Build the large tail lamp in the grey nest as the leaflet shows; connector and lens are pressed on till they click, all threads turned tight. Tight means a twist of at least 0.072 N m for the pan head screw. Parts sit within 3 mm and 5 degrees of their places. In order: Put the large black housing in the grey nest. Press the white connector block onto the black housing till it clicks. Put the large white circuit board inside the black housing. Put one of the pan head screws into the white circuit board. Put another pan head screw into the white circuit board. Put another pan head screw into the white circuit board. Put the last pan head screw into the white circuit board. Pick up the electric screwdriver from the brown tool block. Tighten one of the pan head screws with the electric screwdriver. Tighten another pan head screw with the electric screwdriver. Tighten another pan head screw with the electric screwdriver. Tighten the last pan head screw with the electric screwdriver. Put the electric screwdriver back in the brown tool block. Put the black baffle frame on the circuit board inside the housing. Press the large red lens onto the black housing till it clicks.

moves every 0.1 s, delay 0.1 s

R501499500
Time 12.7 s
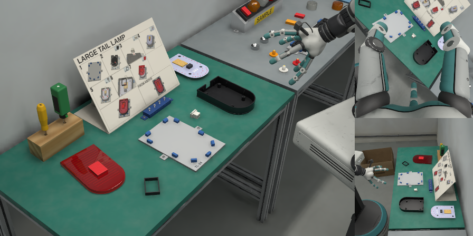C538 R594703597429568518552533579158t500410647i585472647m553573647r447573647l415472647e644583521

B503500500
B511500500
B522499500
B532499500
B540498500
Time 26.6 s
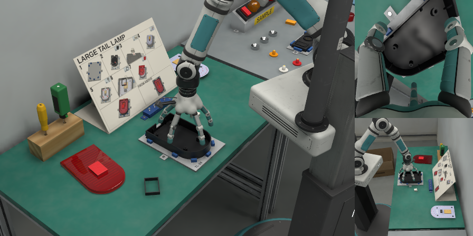C538 R515764579500600501562499578158t500410646i588471645m553573647r448573647l412471646e557609569

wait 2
Rt500504500i496501500m498497500r502497500l504501500
R502498502500501500500t500507500i493503500m496494500r504494500l507502500
R502497503500502500500t500510500i490503500m494492500r505492500l509503500
R502496504500503500500t500511500i490503500m494492499r506492499l510503500
R503496505500503500500t500509500i490503500m494492499r506492499l510503500
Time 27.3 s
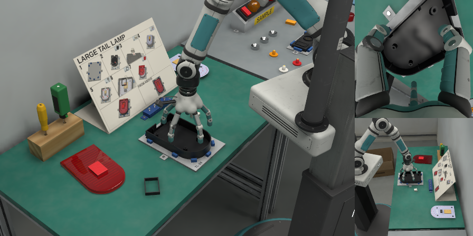C538 R515763580500600501564499577147t500419647i578475647m548566647r452566647l422475647e558608569

R503496506500503500500t500506500i490503500m494492500r506492500l511504500
R503496507500504500500t500505500i490504500m494491500r506492500l511504500
R503495508500505500500t500505500i489504500m494491500r506491500l511504500
R503495509500506500500t500506500i489504500m493491500r506491500l511503500
R504494511500507500500t500507500i489503500m493491500r506491500l511503500
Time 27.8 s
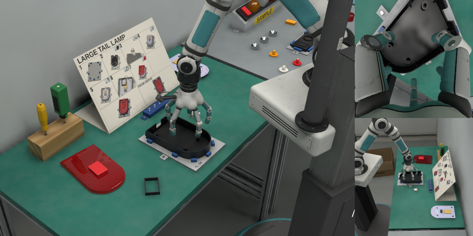C538 R516761583501600500569499572122t500429647i564479647m540555647r460555647l437480647e560607571

R504494512500508501500t500508500i489503500m493490500r507491500l511503500
R504495513500508501500t500509500i489503500m493490500r507491500l511504500
R505496514500508500500t500509500i489504500m493490500r507491500l511504500
R505496515500509500500t500509500i489504500m493490500r507490500l511504500
R505496516500510500500t500509500i488504500m493490500r507490500l512504500
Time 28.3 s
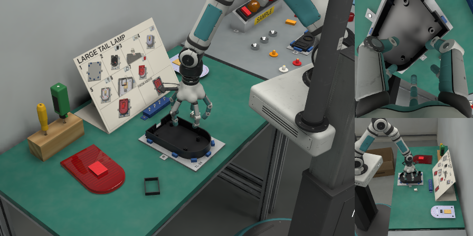C538 R518759590500600500579500561092t500440647i548484647m530541647r470542647l452484647e562606575

R505497517500511500500t500510500i488504500m493490500r507490500l512504500
R505498517501511500500t500510500i488504500m493490500r507490500l512504500
R506499517501510500500t500511500i494502500m497496500r503495500l505502500
R506500517500510500500t500511500i494502500m497495500r503495500l505502500
R506501517500511500500t500512500m498497500r503497500
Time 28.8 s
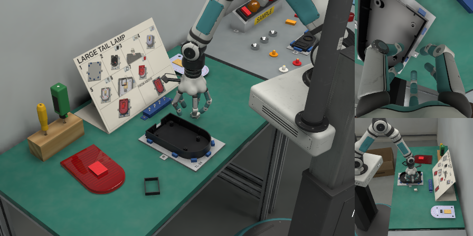C538 R520758600500600500590500543059t500457647i532490647m520528647r479528647l468490647e564606581

R505503517500511500500t500506499i498501499m499498499r501498499l502501499
R505504517500510500500t500507498i489504496m493490496r508490496l511503496
R505505515500509500500t500502500i499500500m499499500r501499500l501500500
R505506514500509500500t500501500i499500500m499499500r501499500l501500500
R505507513501508500500t500509497i490503495m493491495r506491495l510503495
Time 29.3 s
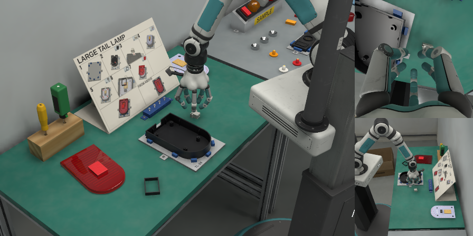C538 R522760608500600499596500526041t500467646i525492645m516521645r484522645l475492645e565608585

R504508512501507500500t500502501i503499501m502503501r498502501l497499501
R503507510500507501500
R504507509500506501500t500497502
R503507508500505500500
R503507507500504500500
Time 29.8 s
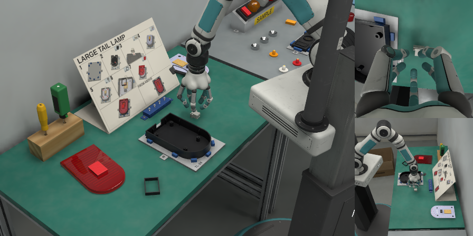C538 R524765615500600500599500513044t500470647i528491646m517524646r483524646l472491646e563612590

R503506506500504500500
R503504505501503500500
R502503504501502500500
R502503503500502500500
R502502503500502500500
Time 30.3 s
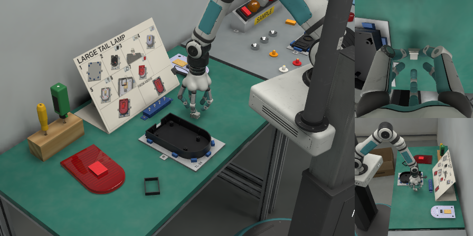C538 R524768618500600500600500506046t500469647i529491647m518525647r482525647l471490647e562614593

R501501502
hold
hold
hold
R502506500500501501500
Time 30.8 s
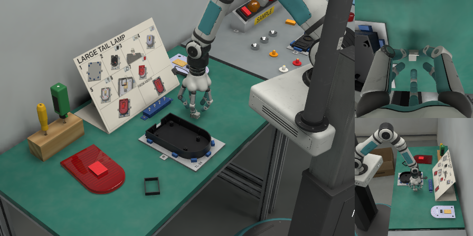C538 R525769619501600500600499505046t500469647i529491647m518525647r482525647l471490647e562615594

R502513499
R501516499
R501516500
R501513500
R501509500
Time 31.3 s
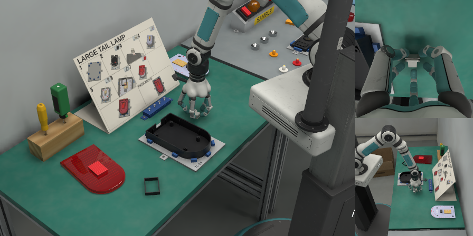C538 R525778619500600500600500504046t500469647i529491647m518525647r482525647l471490647e558621596

R502505499
hold
hold
R501499500t500502500i498501500m499499500r501499500l502501500
Rt500505500i495502500m497496500r503496500l505502500
hold
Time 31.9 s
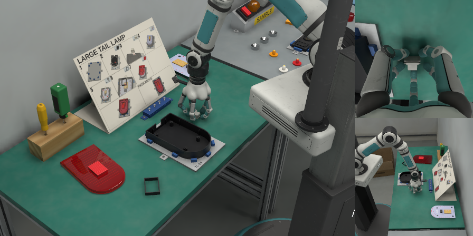C538 R525779619500600500600500504043t500471647i528491647m518524647r482524647l472491647e558622597

Rt500505500i495502500m497496500r503496500l505502500
Rt500505500i495502500m497496500r503496500l505502500
Rt500505500i495502500m497496500r503496500l505502500
Rt500505500i494502500m497496500r503496500l505501500
Rt500501500i494502500m497495500r501499500l506501500
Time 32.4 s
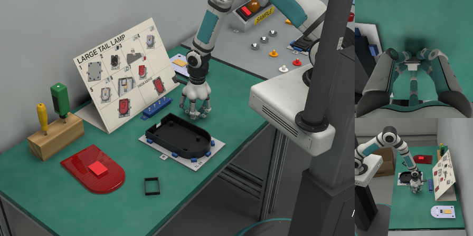C538 R525779619500600500600500504031t500478647i522493647m514519647r486520647l478493647e558622597

Ri499500499m497495499l501500499
Rt500499499m497495500
Rm496496500r501499499
Rt500504499i494502498m498498499r503495498l506502498
Rt500508497i488505495m496494495r506491495l511504495
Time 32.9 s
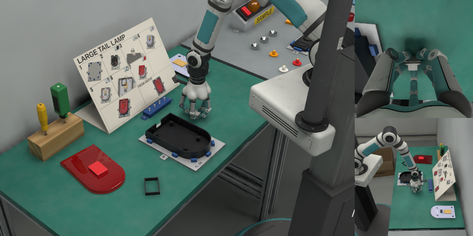C538 R525779619500600500600500504027t500477647i521492647m510514647r486520647l479493647e558622597

Rt500512495i483507492m494490492r510486492l516505492
Ri483507491m493489492r510485491l517505492
Rt500510495i486508492r510484491l516504492
Ri489509493r509484491
Ri490511493m494489493
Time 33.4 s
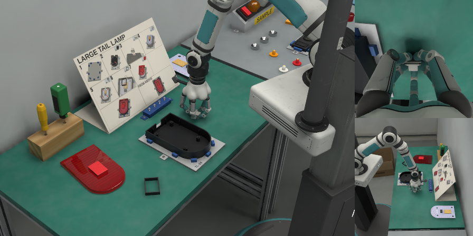C538 R525779619500600500600500504023t500480646i515491646m509513645r487519647l482495646e558622597

Rr508484491
R501497500
R501489500i491512493l515503492
R501480499500499500500
R500477498500495500500i491513494r507483491
R497477497500490500500t500506497i495511496m497492496r505487494l511502495
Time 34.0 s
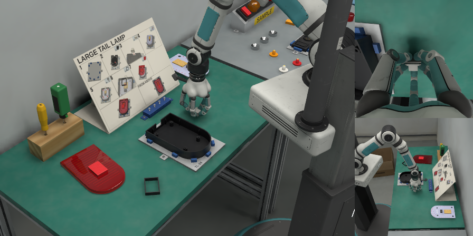C538 R525775619500600500600500504023t500480646i515492646m509513645r487519647l482495646e560619595

R493479495500481500500t500507496i494512495m496491495r506485493l512502494
R489482493500472500500t500508496i492513494m495490494r507484492l514503493
R487483491500466500500t500510495i491514493m494488493r508482490l515503492
R486483491500464500500
R486486490500464500500r508483491l515504492
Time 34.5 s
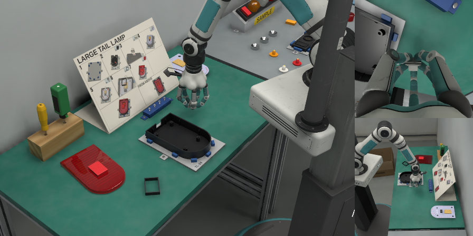C538 R519763615500600500586500550024t500480646i516493646m508514646r486519647l482494646e563611589

R486489490501464500500m495487493
R486492490501463500500
R486495491500463500500
R486498491500464499500
R487499490500464499500
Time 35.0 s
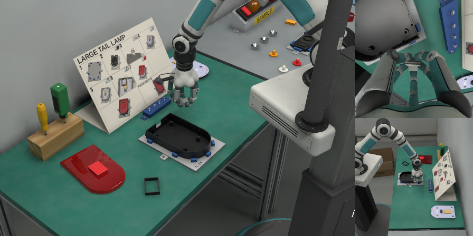C538 R511759611500600501541499591024t500481646i517494646m508514646r486519647l482494646e561611585

R486499490500464500500
R487499490500464500500
R486499490501463500500t499509495m496486492r508482490
R487499490501463500500
R486500490500464499500
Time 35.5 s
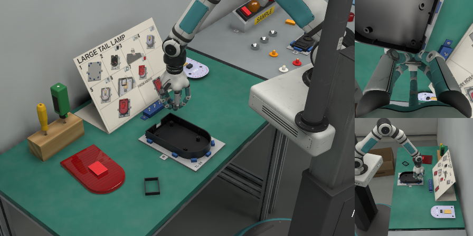C538 R502759605500600502466498594024t500481646i516494646m508514646r486519647l482494646e557613580

R486501491500464499500t499509496m497486493l515505492
R486503491500463499500
R487505490501463499500
R486506490501464500500t499509496r511484490l514506492
R487507490500465500500t499509495
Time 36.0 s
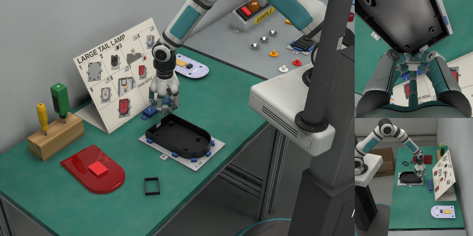C538 R495761600501600503418499557024t500481646i517494646m509514646r484518647l482494646e553617578

R488506492500469499500t499509495
R491506494500474499500t499508496m496486492
R495507496500484500500t499508496
R499507498500493501500t499508496
R500504499500497501500t499508496
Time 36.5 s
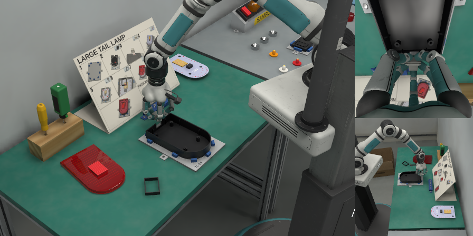C538 R489765596500600503400500509023t500481646i517493646m509514646r485519647l482495646e549622576

Rt498508496
Rt498508496
Rt498508496
R502499500t498508496r509482489
R502501500501500500500t498508496
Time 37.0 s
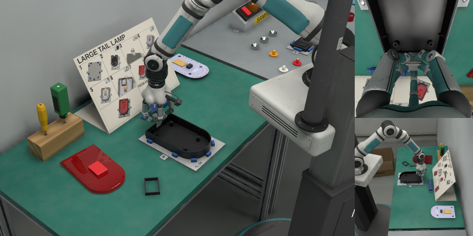C538 R488767596499600503400499506023t500481646i517493646m509513646r486519647l482495646e548623576

R502503500t498507496
R501504499t498507496
R501504500t498507497
R502502500t498507497
R502500500t498508497
